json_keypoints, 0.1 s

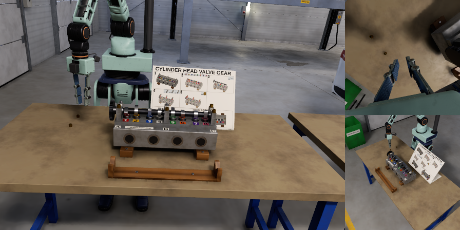R 463 -120 956, 0 0 -100, 40 92 0, 27. Base. Camera 1587 178 1387, -92 7 -39, 5 100 7
{"arm": {"points": [463.4, -120.5, 1075.9, 454.1, -141.8, 955.8, 472.9, -99.1, 955.9]}, "base": [0.0, 0.0, 0.000]}

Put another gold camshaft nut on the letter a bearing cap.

{"arm": {"points": [448.8, -142.4, 1054.8, 447.5, -165.5, 934.8, 450.6, -119.0, 934.9]}}
